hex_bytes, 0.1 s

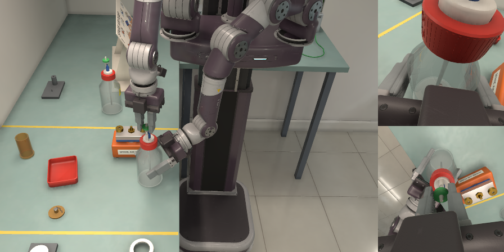R -94 659 809, 1 100 2, -96 0 27, 23. L -104 817 815, -82 38 -43, -47 -1 89, 84. Base. Camera 888, 2 63 78, 100 -4 0

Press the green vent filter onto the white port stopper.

7FA7FA82B800800800FFF80080080080080080037B800800800
